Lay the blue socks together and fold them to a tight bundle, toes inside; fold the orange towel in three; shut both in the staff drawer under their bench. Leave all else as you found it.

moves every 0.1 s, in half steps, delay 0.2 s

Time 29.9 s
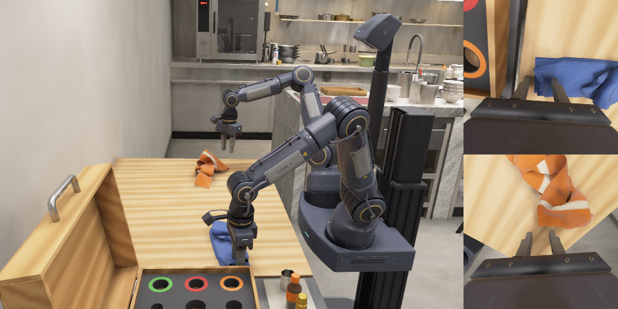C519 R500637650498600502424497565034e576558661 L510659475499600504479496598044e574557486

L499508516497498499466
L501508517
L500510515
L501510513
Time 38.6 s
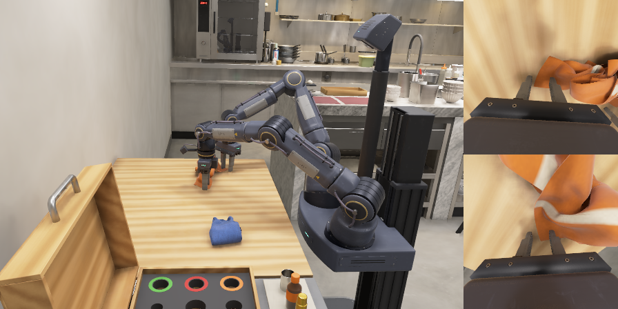C519 R500659651497600503425496567034e569563665 L480659602500600504510496599036e539586550

R493506508 L504504514
R493506508 L504504514
R491510509 L503506512
L503506507
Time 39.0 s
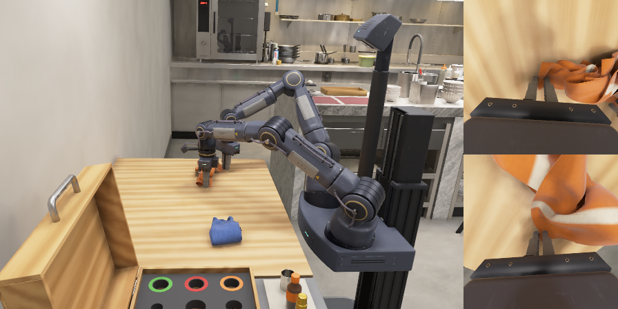C519 R498658652497600503425496567006e568563665 L480659604500600504510496599006e540587552

hold
hold
R500498500 L504480500
R500488500e506502504 L504454500
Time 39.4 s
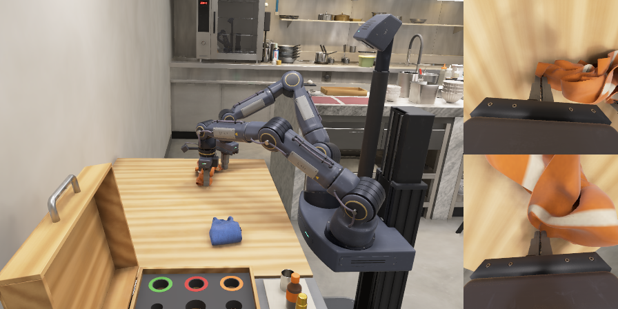C519 R497659653498600503425496567002e567564666 L480659606499600504510496599002e540588554

R502476499498498501500 L504420498503500503500
R504464500500496500500 L507400497507496506500
R502462499500494500500 L511386495511492510500
R500468500499490498500 L512384497515490513500e526440462
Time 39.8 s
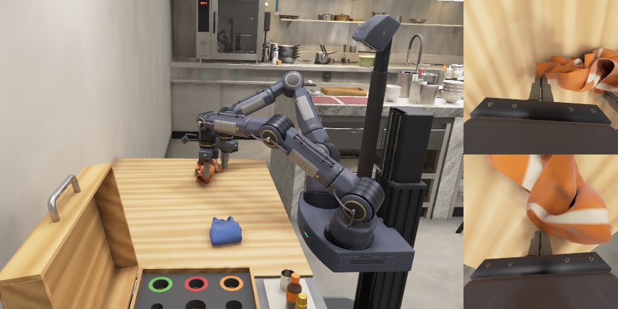C519 R497655654497600502424497565002e569564666 L481644606498600506509494599002e543583552

R501468502499488498500 L514378496518488516500e533438456
R502468504499488498500 L513376494520488515500e539440460
R503470503499488498500 L515378493520488515500e541448466
R502468504500486500500 L515376493521486517500e540452468
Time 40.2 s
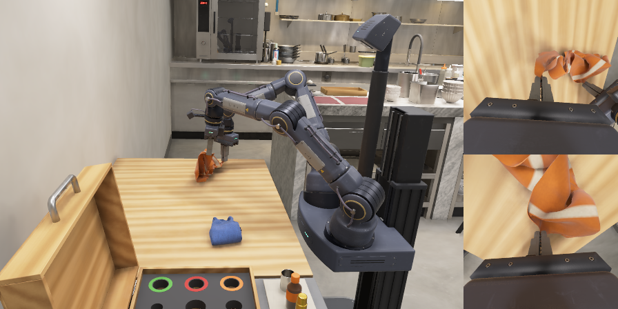C519 R497649654498600501420498560002e570562665 L483622605488598516503485599002e548572546

R500462504500486500500 L514380487522484514500e537460465
R496448506499484503500 L514380478526482508500
R493426510502478508500 L517388461533476496500
R489406514503472512500 L518398443540472486500
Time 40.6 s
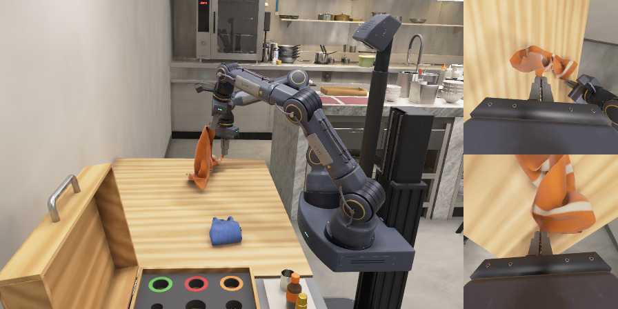C519 R497641655499600501414498552002e572561665 L485596603475592529495469595002e557562538

R484392514505470515500 L518424428543470474500
R481382515504470518500 L516448420545470464500
R479378516505470520500 L515470414546472457500
R480376518506472522500 L514480410546474452500
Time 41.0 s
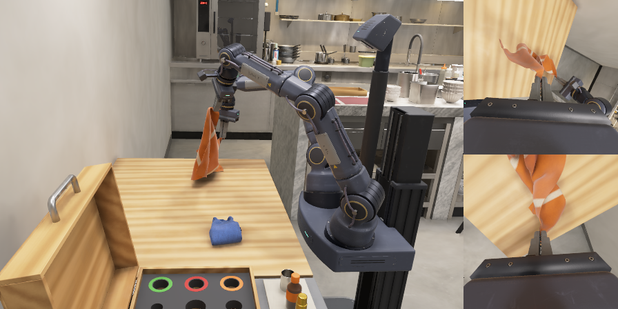C519 R493618659487599501406487531002e579557661 L489576589480583553466444575002e563555519

R479378516506472522500 L512486411546474451500
R479378516504472523500e495504504 L510486412544474451500
R481386515504472523500 L510486416541476455500
R481394515505474520500 L508486422539478460500
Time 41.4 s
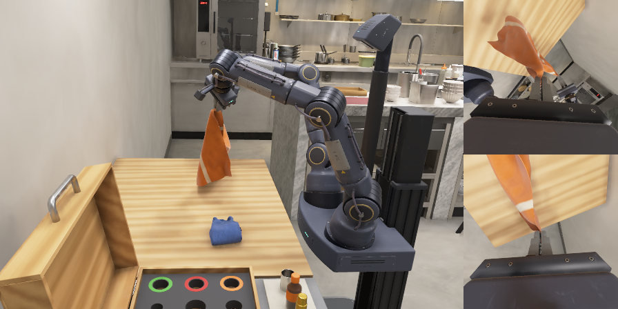C519 R489594662473596501404473512002e581555659 L491573572492568573436440548002e566555506

R485412511505480515500 L506486436533482467500
R490442507502486510500 L504490456522488477500
R495470504501494506500 L503496479511494486500
L503498492
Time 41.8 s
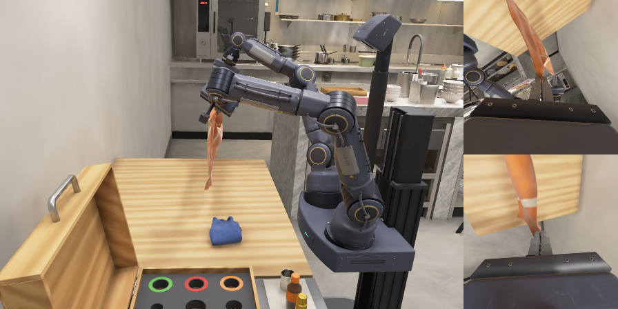C519 R485573665461592497408460494002e576557660 L492570557496546588415452521002e571556493

R502498499
hold
hold
hold
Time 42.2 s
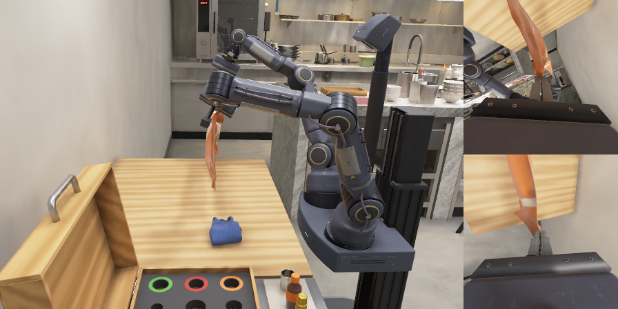C519 R484571666460591497409459494002e575557660 L492570556496545589414454520002e571556492

L503500501
hold
hold
hold
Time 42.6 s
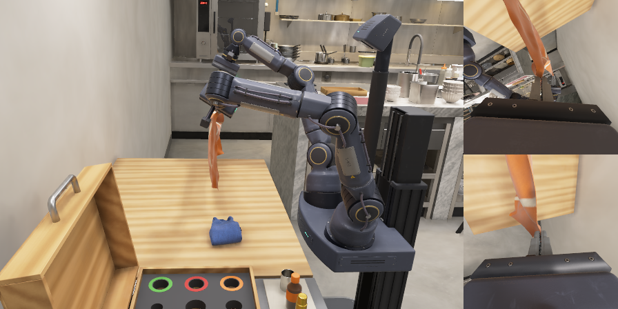C519 R484572666460591497409460494002e575557660 L492570556496545589414454520002e571556492

L504498498
hold
hold
hold
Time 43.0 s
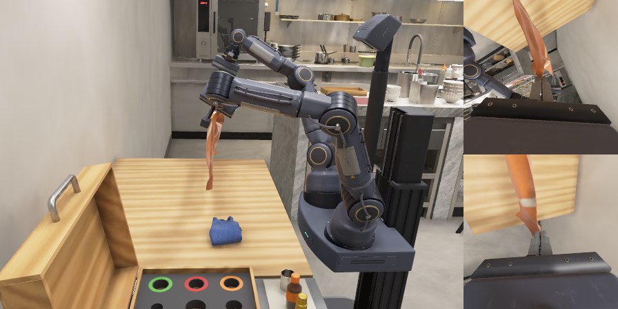C519 R484572666460591497409460494002e575557660 L492570556496545589414454520002e571556492

R476500496500498509500 L477502497511496491500
R445504495499498518500 L448506497522492477500
R415510493499500527500 L418514494533488465500
R400512493500500533500 L402516492542486457500
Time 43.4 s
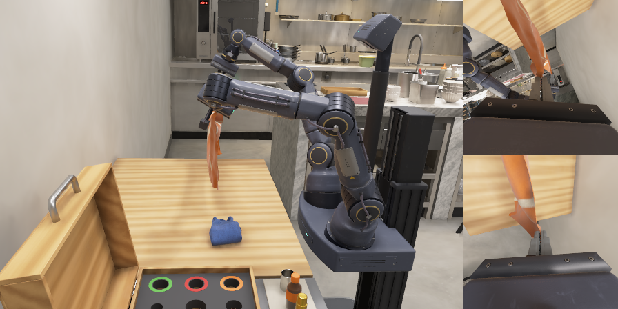C519 R479572665454589496411454493002e573559661 L487570556497539592410459514002e566559492

R402520492498500534500 L399524491548484452500
R420534493497500528500 L417538492546484452500
R486552498500500509500e519504518 L482554495530488469500
R554562504501500488500 L554564502
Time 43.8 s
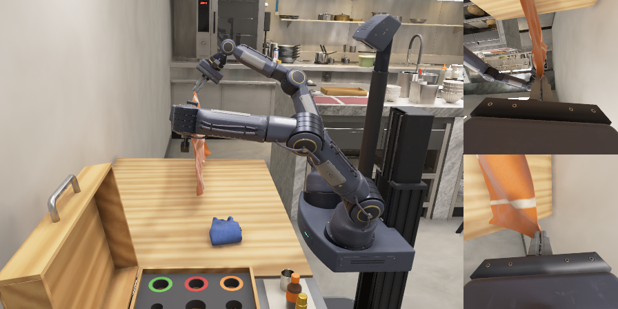C519 R460576664438579495422438494002e569561662 L469575554496513599401486498002e551570492

R596564507502500475500 L595566505495500504500
R602568506502500471500 L602568506485506511500
R597572506501500469500 L598570508476514520500
R597574506501500469500 L598570508468522526500
